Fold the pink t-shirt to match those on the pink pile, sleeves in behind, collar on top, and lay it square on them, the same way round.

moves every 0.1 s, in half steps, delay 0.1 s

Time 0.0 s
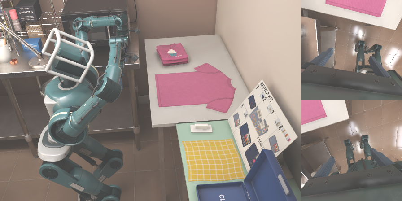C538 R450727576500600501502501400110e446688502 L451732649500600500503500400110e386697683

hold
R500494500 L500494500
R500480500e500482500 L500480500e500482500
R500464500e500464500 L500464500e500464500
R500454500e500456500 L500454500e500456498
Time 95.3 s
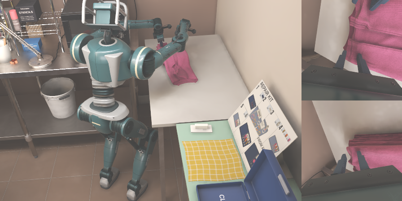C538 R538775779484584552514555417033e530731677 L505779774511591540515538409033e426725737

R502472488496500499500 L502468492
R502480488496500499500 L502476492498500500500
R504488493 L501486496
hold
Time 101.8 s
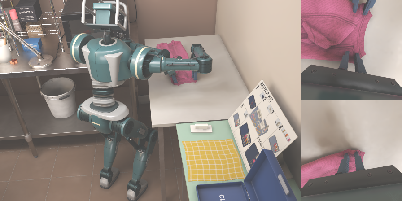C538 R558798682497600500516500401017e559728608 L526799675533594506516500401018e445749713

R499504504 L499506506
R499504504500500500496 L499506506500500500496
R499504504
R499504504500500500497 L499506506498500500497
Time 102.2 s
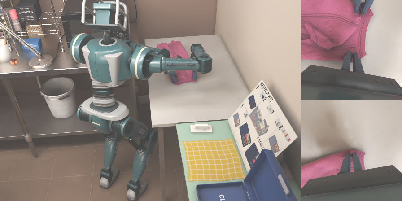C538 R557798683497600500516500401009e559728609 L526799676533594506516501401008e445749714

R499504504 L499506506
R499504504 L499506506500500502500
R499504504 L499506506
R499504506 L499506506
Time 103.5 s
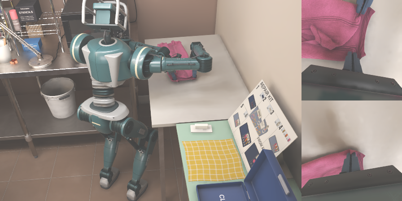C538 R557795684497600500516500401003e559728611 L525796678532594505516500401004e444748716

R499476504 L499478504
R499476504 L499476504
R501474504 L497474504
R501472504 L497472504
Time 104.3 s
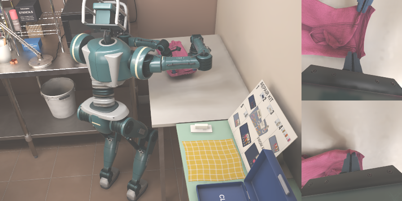C538 R557783686497600500516500401003e559725611 L524784680532594505516500401004e444743717

R498462508 L496460509
R500458510498500500500 L498458510
R500456512 L498456512
R497454516 L495454513
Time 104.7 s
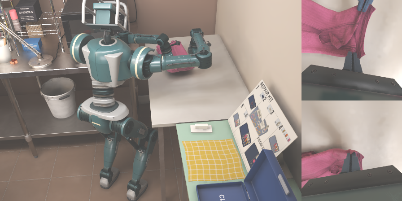C538 R557774688497600499516500401003e559723613 L524775682532594505516500401004e444739719

R499452516e498478518 L495450515e496470509
R498450520e498476520 L495450517e496468511
R498450522e497480526 L494450519
R497450526e496480530 L495450524
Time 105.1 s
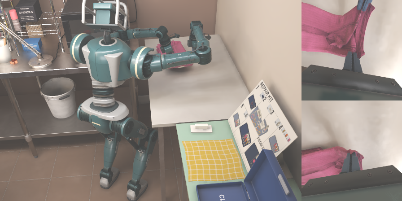C538 R556763692497600499516500401003e559719617 L522764686532594505516500401004e443732721

R497450528 L495448527
R495448536e494488519 L491448533e487466516
R494448542e489474547 L488448540e479454522
R492450549 L486448548e480456520
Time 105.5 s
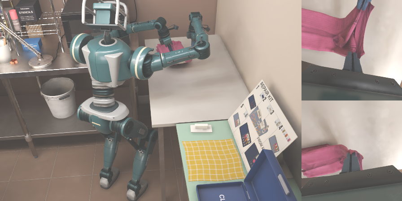C538 R555751699496600500517500401003e558715625 L521753693532594505517500401004e441726723

R493452554 L486452552e478470520
R493460556 L487460555
R492466560 L486464558
R492472564504500499500 L484470562502500500500
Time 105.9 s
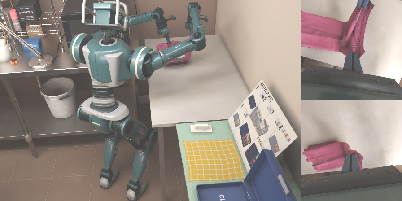C538 R553741711496600499517499401003e554708638 L518742704532594505517500401004e436719728

R490476563506500499500 L484476560504500503500
R494488540 L490486539
R500498512 L498496512502500500500
hold
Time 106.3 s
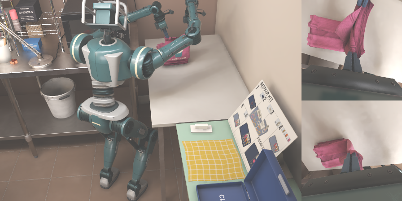C538 R551737721496600501516502401003e549705649 L515738715531595507517501401004e432716731

hold
hold
R500500500500500500500
hold
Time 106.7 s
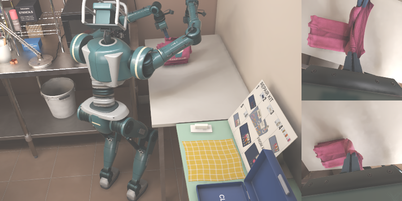C538 R552737721496600501517502401003e549705649 L515738715532595507517502401004e432716731

hold
hold
hold
hold
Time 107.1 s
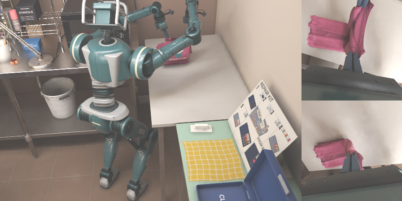C538 R552737721496600501516502401003e549705649 L515738715532595507517502401004e432716731

hold
hold
hold
hold
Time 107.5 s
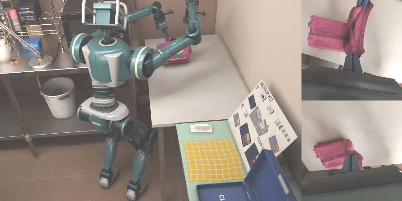C538 R552737721496600501516502401003e549705649 L515738715532595507517502401004e432716731

hold
hold
hold
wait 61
R496492532502500500500 L492494531502500502500
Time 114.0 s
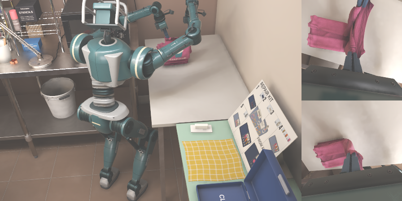C538 R552737721496600501516502401003e549705649 L515738715532595507517502401004e432716731

R492488564506500501500 L486488562504500503500
R489494577510500502500 L483492576505500503500
R490502571512500502500 L484500572509500506500
R491508567516500503500 L485508564513500507500
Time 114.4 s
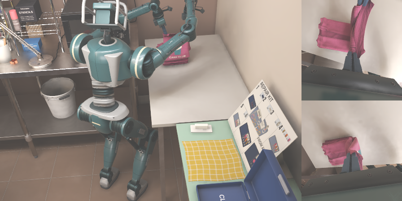C538 R550735734494600506516507402003e543705659 L513737728529595511517506402004e429715733

R491516567520500504500 L485516566515500507500
R492522564520500502500 L487522565513500509500
R492524560518500502500 L490526559513500509500
R492526553518500503500 L490530553513498509500
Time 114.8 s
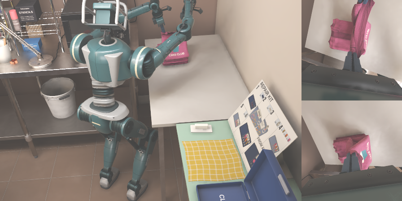C538 R547739748492598520516521403003e537707667 L510741742524595520516516403004e427715735

R492532549518500503500 L490536549513498507500e493504507
R495538544516500503500 L493540546511500506500
R494542540516500503500 L494542542511500506500
R495540538516498503500e502518502 L493544537511498506500
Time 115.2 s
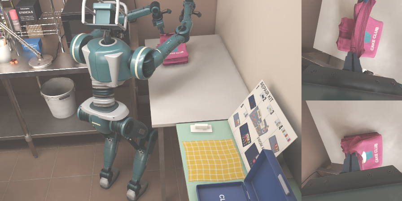C538 R546747759489594531515533407003e535712671 L508748752519594528516525405004e425717736

R495540534514500503500e500518508 L493542533509498506500
R496536532510500500500 L494540531507498505500
R495536527508500500500 L495540527507500504500
R497534524506500501500 L495538524505500503500
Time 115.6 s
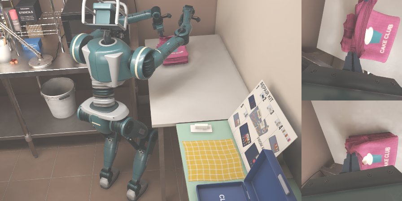C538 R544755766487591539515541410003e535717672 L507757760515593534516532407004e425721737

R498534522506500501500 L496536522504500503500
R496532522506500501500 L498532520504500503500
R498530518504500501500 L497530518504500503500
R499528516504500501500 L497530514504498503500
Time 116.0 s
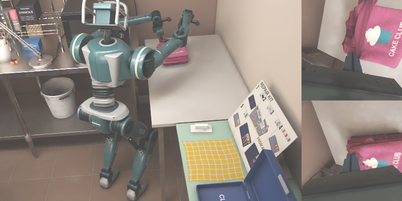C538 R544763771486589543514545412003e532722675 L506765764513592537515535408004e424724738

R497526514504500501500 L497528514
R500524510504500499500 L500526510502500500500
R498524510504500499500 L498524510504500501500
R500522508 L498522508
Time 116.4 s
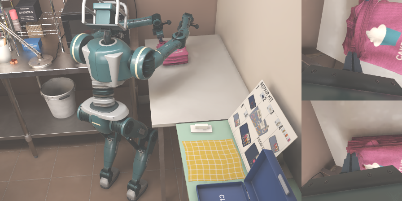C538 R543768774486588546514547413003e530726677 L505771767512591539515537408004e424727738

R498520508502500500500 L498522508502500502500
R498520508502500500500 L496522507
R501518506502500500500 L499520506
R501518506502500500500 L499518506502500500500
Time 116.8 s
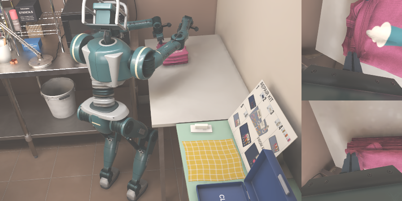C538 R543773776485587547514549414003e529728678 L505776769512591540515538409004e424730738

R499516506 L499516504
R499510504 L498510502
hold
hold
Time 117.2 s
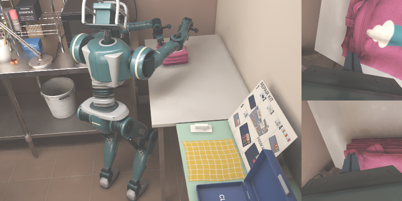C538 R543776777485587547514549414003e527730679 L505778770512590541515539409004e424732738

hold
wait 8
R495496497 L498496500
R489490496 L496492497
R487486495 L497488495
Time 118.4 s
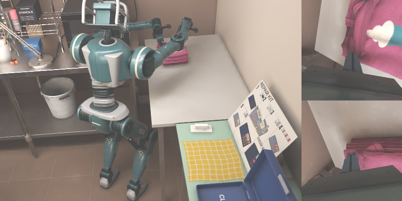C538 R542775776485587547514549414003e528730678 L505778770512590541515539409004e424731738

R487486493 L497486495
R487484493 L497486495
R489484492 L497486493e495484503
R489482492e515486487 L497486493e497486504
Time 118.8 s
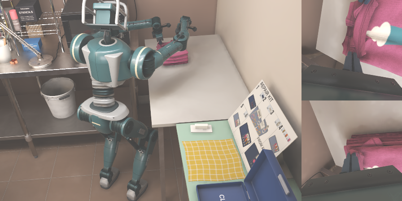C538 R539772775485587547514549414003e532729675 L504775768511591541515539409004e423730739

R494478491e513482484 L497484493
R494474491502500500500 L498482491
R492470488 L498478491
R493468486 L500476490
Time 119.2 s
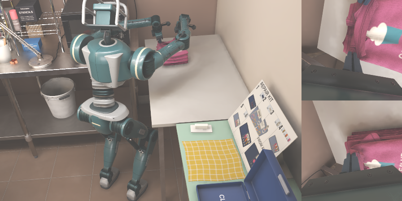C538 R538766773485586548514550415003e536726672 L503771767511591541515539409004e422728739

R494468487 L500480490
R496472489 L500482490
R496476491 L500484492
R497484493 L499488496
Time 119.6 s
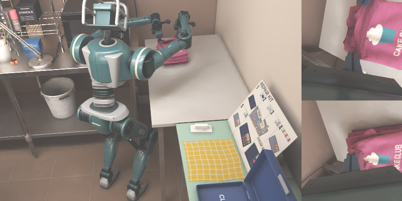C538 R536760770485586548514550415003e538722669 L503766765512591541515539409004e422726739

R498492498
R500498500 L500500500
hold
hold
R497514504 L499510504
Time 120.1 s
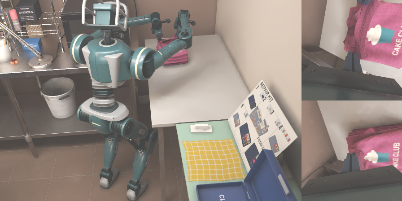C538 R536758769485586548514550415003e539721668 L503765764511591541515539409004e422725739

R495528507 L498520508
R494534509 L498524512
R496530509 L498522510
R496528507 L498520508
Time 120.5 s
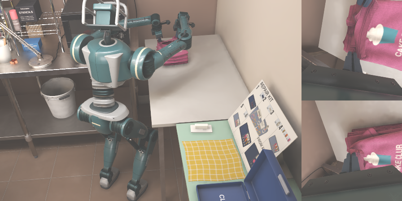C538 R535763771485586548514550415003e538724669 L503769766511591541515539409004e422727739

R496526507 L498520508
R497526505 L498518508e498502502
R497524505 L498518508
R499524506 L499518506
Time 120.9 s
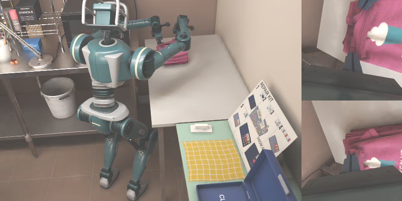C538 R534769772485586548514550414003e537727671 L503773767511591541515539409004e422729740

R499526506 L499518506
R499522506 L501514506
R499516506 L499510504
R501508506 L500506502
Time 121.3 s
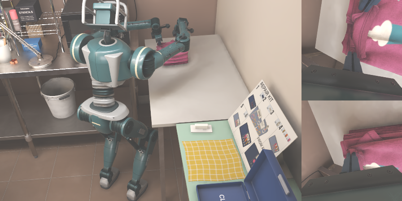C538 R534774773485586548514550415003e536729672 L503777769511591541515539409004e421730740

R501504506 L499504504
R503502505 L501502504
R507502504 L502502502
R511502504 L504502501
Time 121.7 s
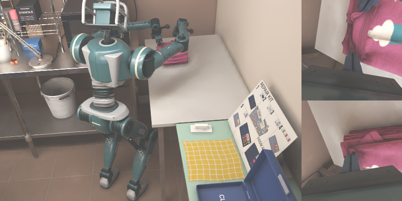C538 R534775775485586548514550415003e534730674 L502778770511591541515539409004e421731740

R513502507
R515500505 L504502501
R518500503
R520500504 L504500501
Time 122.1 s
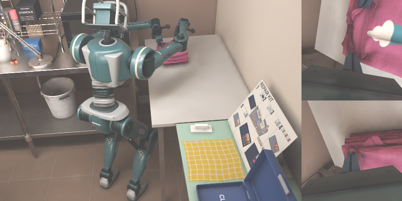C538 R537776776485586548514550415003e532730675 L503778770511591541515539409004e422731739

R521500506 L506500501
R526500505 L506500501
R526500505 L506500501
hold
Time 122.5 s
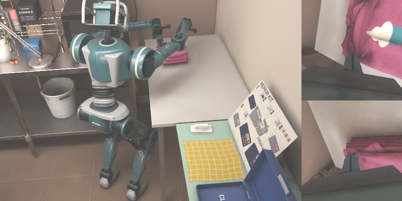C538 R542776777485586548514550415003e529730678 L504778770511591541515539409004e423731738

R506500501
hold
hold
hold
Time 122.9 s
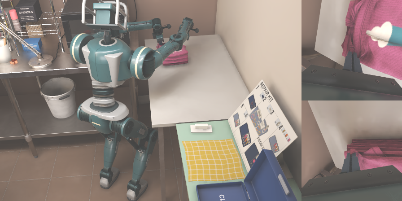C538 R543776777485586548514550415003e527730680 L505778770512590541515539409004e424731738

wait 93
R506490499 L496490497
R508478500 L495480497
R508474500502502498500 L494476499
R508478500504502499500 L494480499
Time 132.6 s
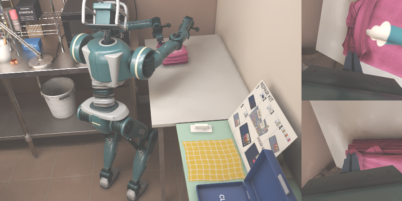C538 R544773777485586548514550415003e526729680 L504775770512590541515539409004e423730739

R508484500 L495486497
R506488499503500496500 L494490499
R504492501503500496500
R506498501504502499500
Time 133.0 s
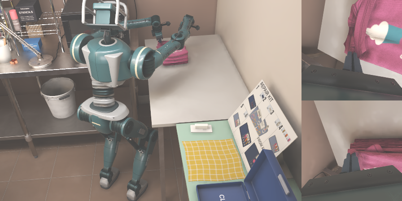C538 R545770777486585550514552416003e529728678 L503772769512590541515539409004e422728739

R506504501 L496504499
R504508501 L496508501
R504512503 L495514503
R504518503502500498500 L495518503
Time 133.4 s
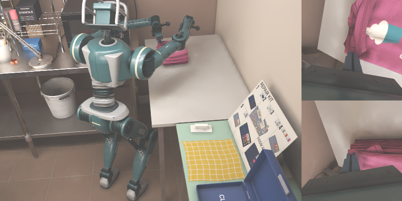C538 R545771777486585552514553416003e530728677 L503773769512590541515539409004e422729739

R504524503 L497524504
R504526503 L497524504
R502518502 L498516502
L496508501
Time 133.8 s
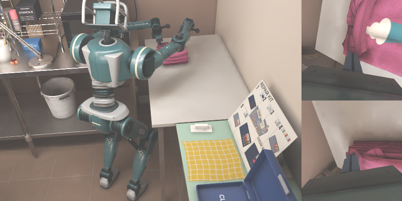C538 R545775778486584552514554417003e530731677 L503778770512590541515539409004e422731739

hold
hold
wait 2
R504498501502502500505 L498500502500500502504
R504496503504502501509 L497500504500500502508
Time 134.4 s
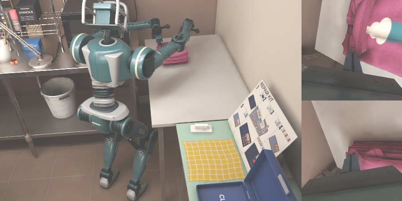C538 R545776778486584552514554417004e529731677 L503778770512590541515539409004e422732739

R503498505 L497498504
R499498506502500498506 L499498504500500500506
R497496505504500499500 L499498506
R501496506504500501500 L499498506
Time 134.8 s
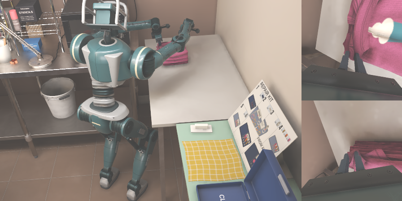C538 R545775779486583555513556418018e530731677 L503778771512590541515539409018e422731739

R498498510506500501500 L500496508502500502500
R495498513508500500500 L499496514
R497498514508502500500 L499498516504498501500
R495496515510502500503 L498498518504498501504
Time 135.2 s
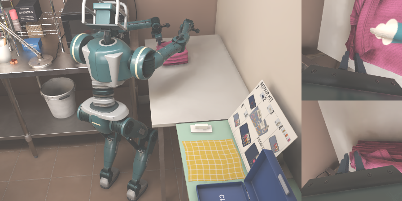C538 R545774781486580559513560421018e530732677 L502777774510590542515540410018e422731739

R495496515510502500500 L499496516504500503500
R497496514508502500500 L499496516504500503500
R498496512508500500500e502498498 L499494514504500501500
R498494508506500499500e505494495 L500492510504500501500
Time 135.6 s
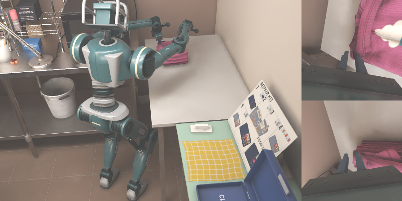C538 R544773784487576564512565425021e531733676 L502776777509589544515543411022e423730739

R501484506504502499500 L501484506504500501500
R499476504504502499500 L501476504
R499468504 L499468504502500500500
R502464502502500498500 L499464504504500501500
